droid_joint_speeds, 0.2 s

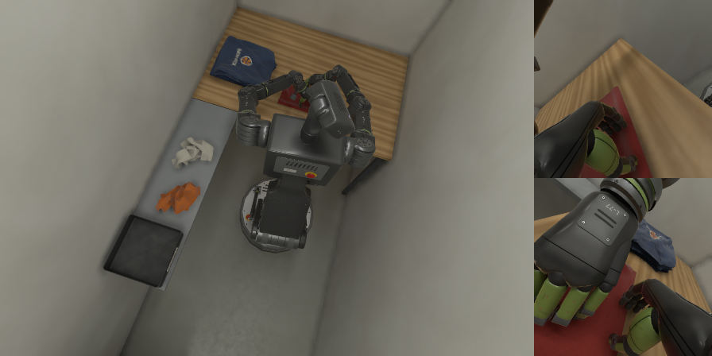R joints 68 8 -79 30 109 -58 -72, 609 -47 28, -1 1 -100, 19 98 0, 48, tips 15 15 124, 21 78 126, 4 78 126, -13 79 121, -28 81 109. L joints 58 14 -72 66 87 -61 -56, 494 -29 26, 1 0 -100, 8 100 0, 48, tips 15 -16 125, 21 -78 126, 4 -78 125, -13 -79 122, -28 -81 109. Torso joints 445. Base. Camera -518 124 1412, 36 -1 -93, 18 -98 7

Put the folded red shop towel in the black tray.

[-0.03, -0.06, 0.02, -0.11, 0.01, 0.00, -0.08, 0.50, 0.000, 0.000, 0.000, 0.000, 0.000, 0.000, 0.000, 0.000, 0.000, 0.000, 0.000, 0.000, 0.000, 0.000, 0.000, -0.02, -0.03, 0.00, -0.05, -0.01, 0.02, -0.03, 0.50, 0.000, 0.000, 0.000, 0.000, 0.000, 0.000, 0.000, 0.000, 0.000, 0.000, 0.000, 0.000, 0.000, 0.000, 0.000, 0.000, 0.000, 0.000, 0.00]
